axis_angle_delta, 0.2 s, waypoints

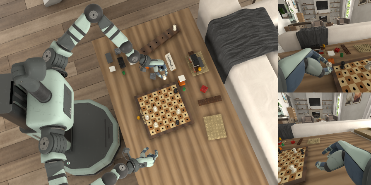R 509 -242 159, 26 72 -65, 94 -34 1, 18, tips 13 18 104, 13 61 105, 5 36 62, -8 33 55. L 600 162 116, 32 -60 -73, -89 -47 -1, 5, tips 13 -25 105, 13 -49 106, 6 -37 53, -9 -36 48. Base. Camera 595 -526 1868, -7 32 -94, 99 -5 -9

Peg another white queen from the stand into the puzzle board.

right position: 0.0 0.0 0.0; gripper: 1.8; thumb: 0.0 0.0 0.0; middle: 0.0 0.0 0.0; ring: 0.0 0.0 -0.1
left position: -0.8 -5.1 -0.1; rotation: 0.01 0.01 -1.00 5.0; gripper: 0.0; thumb: 0.1 -1.2 -0.3; index: 0.2 1.2 -0.4; middle: 0.0 0.0 0.0; ring: 0.0 0.0 0.0
base: 0.0 0.0 0.0
